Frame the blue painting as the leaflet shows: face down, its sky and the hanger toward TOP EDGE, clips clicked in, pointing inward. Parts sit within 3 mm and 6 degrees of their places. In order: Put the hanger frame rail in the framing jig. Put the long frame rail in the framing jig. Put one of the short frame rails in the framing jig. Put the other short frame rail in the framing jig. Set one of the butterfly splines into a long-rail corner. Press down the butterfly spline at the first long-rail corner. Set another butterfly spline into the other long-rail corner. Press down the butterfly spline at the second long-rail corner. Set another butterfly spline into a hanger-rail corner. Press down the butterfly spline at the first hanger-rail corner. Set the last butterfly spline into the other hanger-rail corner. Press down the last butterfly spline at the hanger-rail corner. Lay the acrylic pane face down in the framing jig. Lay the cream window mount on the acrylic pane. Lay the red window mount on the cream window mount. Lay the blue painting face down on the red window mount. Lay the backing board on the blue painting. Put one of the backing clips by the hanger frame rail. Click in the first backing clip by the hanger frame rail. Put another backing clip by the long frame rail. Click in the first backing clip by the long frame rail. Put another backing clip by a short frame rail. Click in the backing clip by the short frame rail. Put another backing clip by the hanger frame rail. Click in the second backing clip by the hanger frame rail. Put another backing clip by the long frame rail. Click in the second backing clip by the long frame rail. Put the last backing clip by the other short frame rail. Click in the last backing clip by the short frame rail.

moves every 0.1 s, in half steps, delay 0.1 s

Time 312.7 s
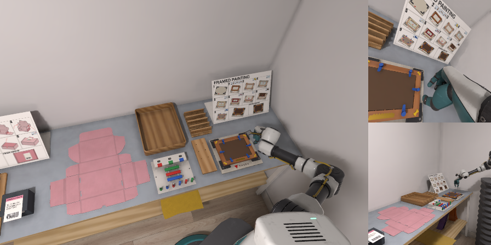C555 R622793423499600495512505599013t515527624i515567626m506544574r490540566l478539560e656715333

hold
hold
hold
hold
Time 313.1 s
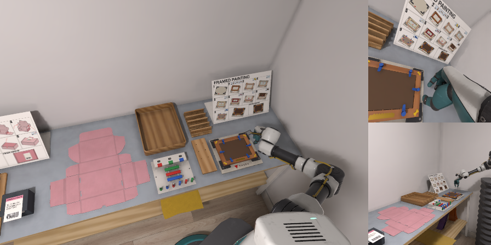C555 R622793423499600495512505599013t515527624i515567626m506544574r490540566l478539560e656715333

hold
hold
hold
hold
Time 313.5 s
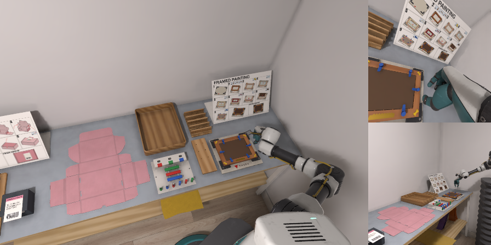C555 R622793423499600495512505599013t515527624i515567626m506544574r490540566l478539560e656715333

done
